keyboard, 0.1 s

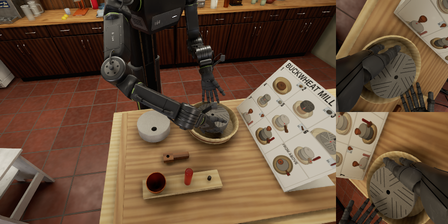R 172 495 457, 39 23 89, 41 82 -40, 36, tips 58 73 73, 29 122 79, 4 121 94, -18 116 88, -41 104 69. L 195 487 549, 1 22 -98, -30 -93 -21, 36, tips 58 -74 73, 29 -123 78, 3 -122 92, -16 -115 89, -41 -103 70. Base. Camera 633, -2 73 69, 100 2 0

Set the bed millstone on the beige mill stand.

R> a1 r9 s3 x6 middle 0 2 -1 ring 0 2 -1 L> r9 w4 x8 middle 0 -1 -1 ring -1 -2 -1
